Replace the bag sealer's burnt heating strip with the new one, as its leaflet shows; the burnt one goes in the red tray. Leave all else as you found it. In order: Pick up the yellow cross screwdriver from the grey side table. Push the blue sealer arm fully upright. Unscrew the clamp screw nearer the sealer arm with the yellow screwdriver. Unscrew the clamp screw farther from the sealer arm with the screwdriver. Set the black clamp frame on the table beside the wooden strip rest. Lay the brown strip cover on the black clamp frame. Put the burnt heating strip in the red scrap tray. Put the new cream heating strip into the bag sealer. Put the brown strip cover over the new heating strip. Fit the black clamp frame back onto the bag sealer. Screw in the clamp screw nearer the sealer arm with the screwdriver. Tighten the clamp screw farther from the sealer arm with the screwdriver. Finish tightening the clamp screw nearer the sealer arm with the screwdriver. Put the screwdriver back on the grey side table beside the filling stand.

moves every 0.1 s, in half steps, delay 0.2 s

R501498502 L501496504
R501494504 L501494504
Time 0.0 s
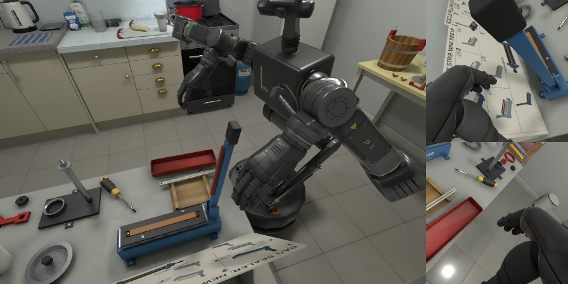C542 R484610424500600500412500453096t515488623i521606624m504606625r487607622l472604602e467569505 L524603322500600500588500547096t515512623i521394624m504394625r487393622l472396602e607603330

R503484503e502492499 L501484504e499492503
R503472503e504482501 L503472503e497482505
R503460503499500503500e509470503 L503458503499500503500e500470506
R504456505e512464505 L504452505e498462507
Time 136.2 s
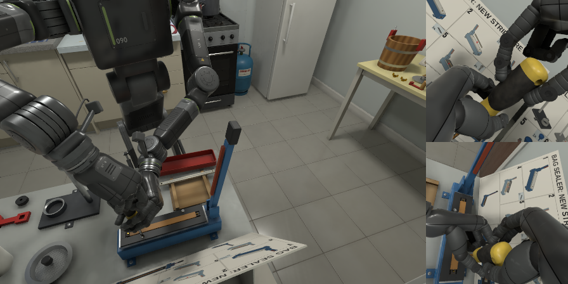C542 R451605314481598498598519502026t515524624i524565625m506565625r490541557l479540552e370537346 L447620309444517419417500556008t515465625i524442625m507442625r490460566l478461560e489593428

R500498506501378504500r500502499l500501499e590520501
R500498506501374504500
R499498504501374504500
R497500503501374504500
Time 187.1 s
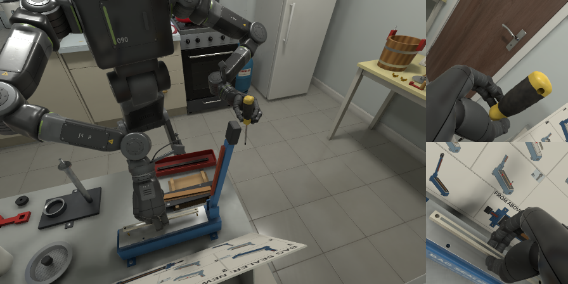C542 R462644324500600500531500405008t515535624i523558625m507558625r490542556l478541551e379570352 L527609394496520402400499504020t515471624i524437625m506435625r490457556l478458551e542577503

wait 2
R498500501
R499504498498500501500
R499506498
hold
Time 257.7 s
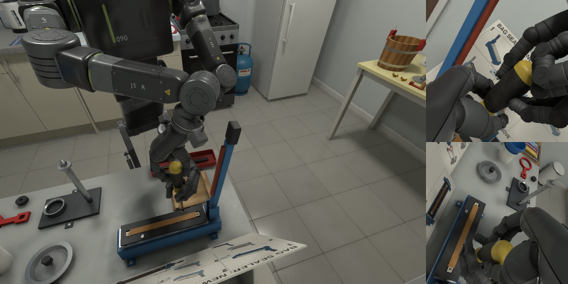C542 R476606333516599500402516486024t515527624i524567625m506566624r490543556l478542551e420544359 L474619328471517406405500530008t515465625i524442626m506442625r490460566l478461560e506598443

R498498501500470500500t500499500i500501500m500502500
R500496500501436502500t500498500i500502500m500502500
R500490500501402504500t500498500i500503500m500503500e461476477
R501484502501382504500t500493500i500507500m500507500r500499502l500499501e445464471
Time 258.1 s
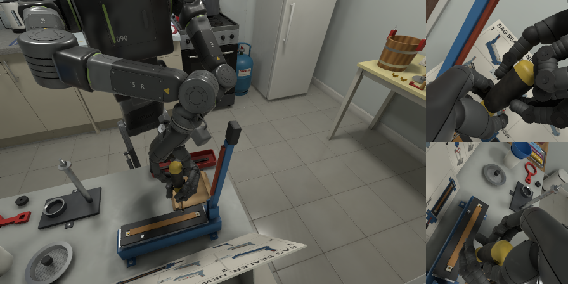C542 R476606333516599502405516472028t515525624i524569625m506567624r490543556l478542551e417543357 L474619328471517406405500530008t515465625i524442626m506442625r491460566l478461560e506598443

R501476504499378504500t500488500i500512500m500513500r500497503l501498505e437458472
R504474505499378504500t500488500i499511500m500512500r500498506l501499504e440464475
R504478507500378506500m500508500r500499504l501498504e436470478 Lr499500500
R504482505502378506500r500500503l500499504e433482479
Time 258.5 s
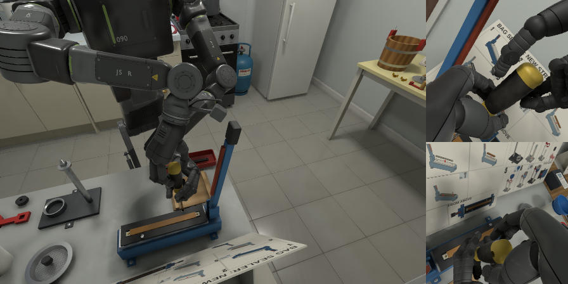C542 R476603334505599512464513408051t515514624i524580625m506580625r490540559l478540554e406535351 L474619328471517406405500530008t515465625i524442626m506442625r491460566l478461560e506598443

R504486505502378506500r500500502l500499504e431490482
R503490503504380505500m500501501r500500502l500501503e433496486
R503494503503380503500r500500502l501500502e442504489
R501496504503386503500r500500502e456500493
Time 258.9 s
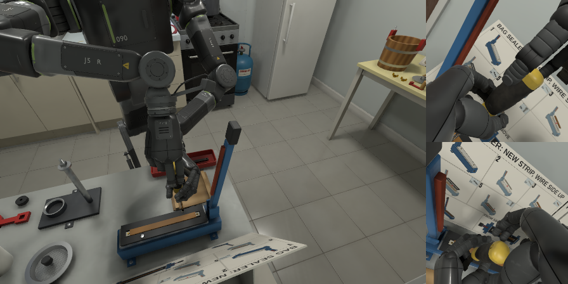C542 R477600335491599512535514407057t515511624i524583625m506583625r490540563l478539558e393532348 L474619327471517406405500530008t515465625i524442626m506442625r490460566l478461560e506598443

R501498504501394504500r500500502
R503498503501398504500r500500502
R501500504503402503500
R501496504503402503500e511526501
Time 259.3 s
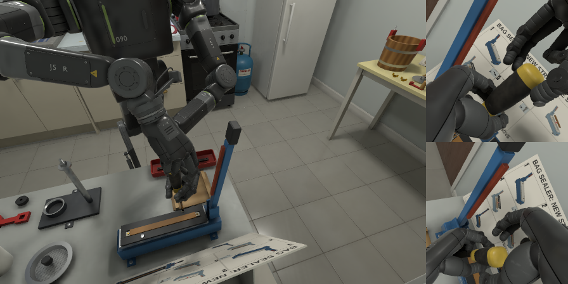C542 R476600335481598501592518466058t515510624i524583625m506584625r490540565l479539560e386534347 L474619327471517406405500530008t515465625i524442626m506442625r490460566l478461560e506598443

R499498504503400503500
R500498506501398504500e539520504
R499498504502392506500
R499496504502384506500
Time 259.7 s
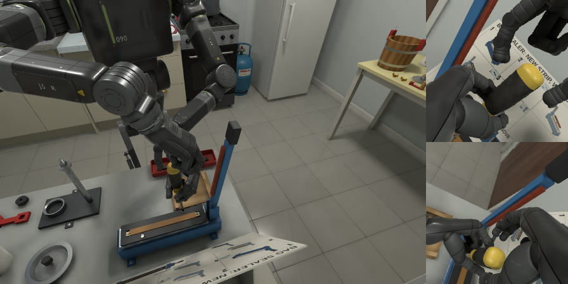C542 R476600335482598490592521532058t515511624i524583625m506584625r490540566l479539560e389539347 L474619327471517406405500530008t515465625i524442626m506442625r490460566l478461560e506598443

R498498507504378505500e589518522
R497500505502376506500
R497498505502378506500
R497498503502378506500
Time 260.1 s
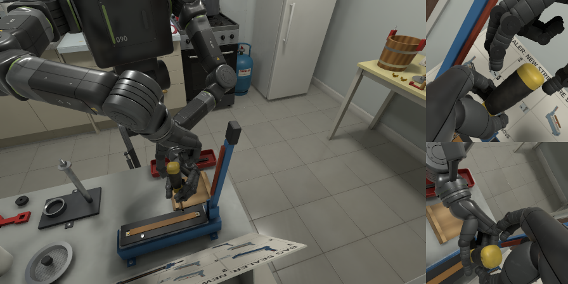C542 R476600335492598480539522589058t515511624i524583625m506584625r490540566l479539560e405542351 L474619327471517406404500530008t515465625i524442626m506442625r490460566l478461560e506598443

R497496503502410506500
R499496503499456504500
hold
hold
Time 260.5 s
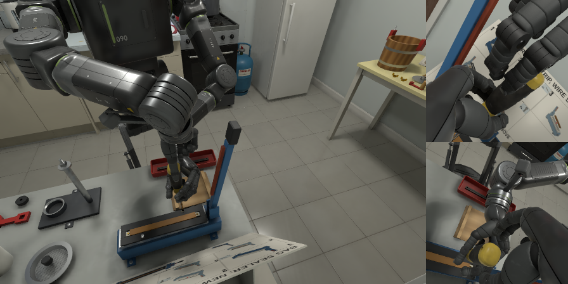C542 R477600335502598480482520596058t515511624i524583625m506584625r490540566l479539560e418542358 L474619328471517406405500530008t515465625i524442626m506442625r490460566l478461560e506598443

hold
hold
R499498503
R496500501499498498500t500505501i500496501m500496500e497494499
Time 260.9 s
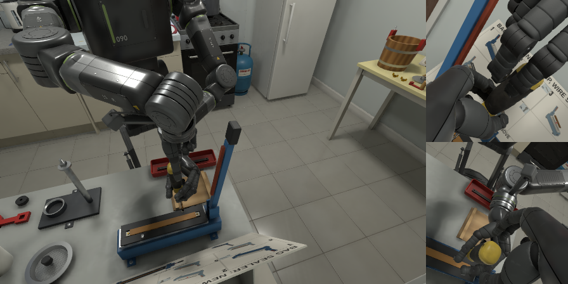C542 R477600335502598479480521596058t515511624i524583625m506584625r490540566l479539560e418542358 L474619327471517406405500530008t515465625i524442626m506442625r490460566l478461560e506598443

R489504497503494495500i500494501m500495500
R484508497502494493500t500505500i500495500m500495500
R489516497503496495500t500504500i500495500m500495500
R496516499t500504500i500494500m500495500
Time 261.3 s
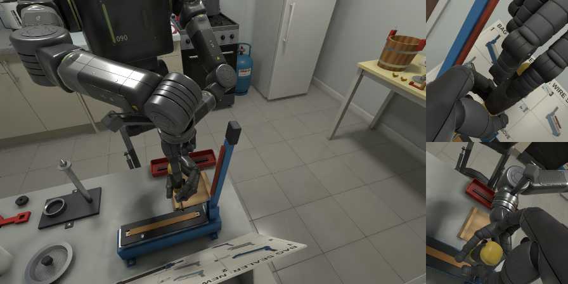C542 R475601334505598480478520595048t515515625i523578626m506579626r490540566l479539560e416542356 L474619328471517406404500530008t515465625i524442626m506442625r490460566l478461560e505598443

R499514503500502500500t500504500m500495500
R501510504t500504500i500494500m500495500
R499506503500502500500t500505500i500494500m500495500
R499502503500502500500t500505500i500494500m500495500
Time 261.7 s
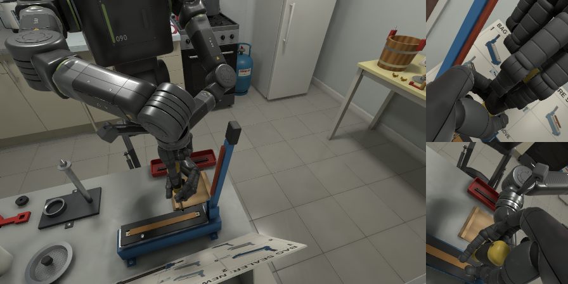C542 R475604334505598480478520595039t515519625i523572626m506574626r490540566l479539560e415544356 L474619327471517406405500530008t515465625i524442626m506442625r490460566l478461560e505598443

Rt500506500i500494500m500495500
R499498503500502500500t500503500i500496500m500495500
Rt500501500i500499500m500494500
R501498502500516500500t500508498i500496499m500498499
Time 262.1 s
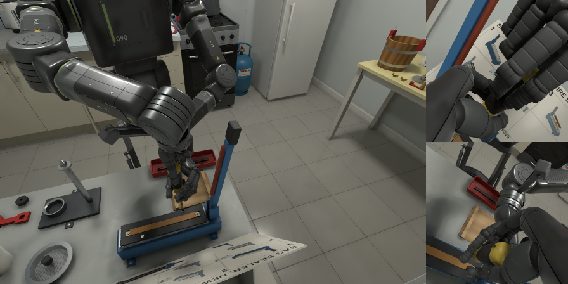C542 R475605334505598480479520596029t515523625i524566626m506567626r490540566l479539560e415544356 L474619328471517406405500530008t515465625i524442626m506442625r490460566l478461560e505598443

R503498503499560498500t501517496i499492498m500495498r500500498l500500498
R504500501499602498500t502521494i499491497m500494496r500500497l501500497e436504470
R504500501500620500500t502518495
R504502501500624500500t502519495i498490497m500492497r500500497l501500497e418498471
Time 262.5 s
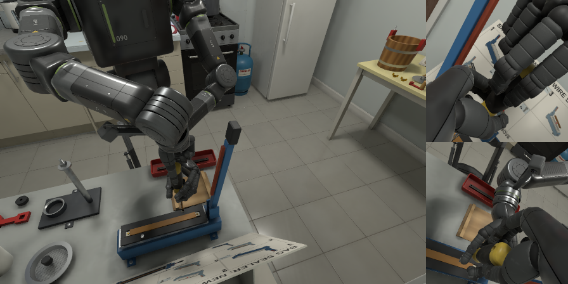C542 R476605334500598480505520598027t515524625i524565626m506567626r490540565l479539559e409545353 L474619328471517406405500530008t515465625i524442626m506442625r490460566l478461560e505598443

R504504501499624496500t502521494i498489497m499490497r500500497
R502506499499622496500l500500497e420488479
R502506499499614496500t503521494r500500497
R500506500499606496500m500491497l500500498e453468492
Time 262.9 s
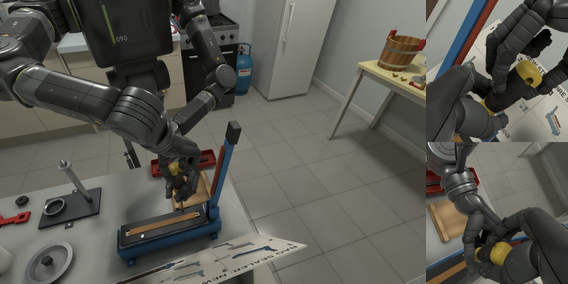C542 R476605334484598488582520553026t515525624i524565625m506567625r491540561l479539555e393544348 L474619328471517406405500530008t515465625i524442626m506442625r490460566l478461560e506598443

R500508500499600496500r500501497l500501498
R497508499499596496500
R498508501499594498500
R496506501499596498500r499501499l500501499
